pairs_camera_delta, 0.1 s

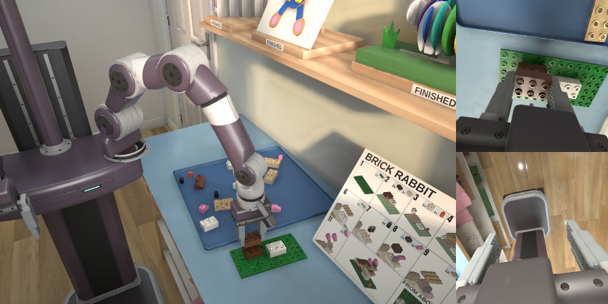R -440 174 678, 4 85 52, -90 26 -34, 94. L 62 229 916, 5 84 54, 95 -20 23, 46. Base. Camera 742, -5 -85 -52

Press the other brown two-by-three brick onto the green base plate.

R: position x=+0 y=+0 z=+0 rotation rx=+0.0 ry=+0.0 rz=-0.1 | L: position x=+9 y=+20 z=-26 rotation rx=-0.7 ry=-0.8 rz=-0.3 grip=-10 | base forward=+0 left=+0 turn_left=+0.0
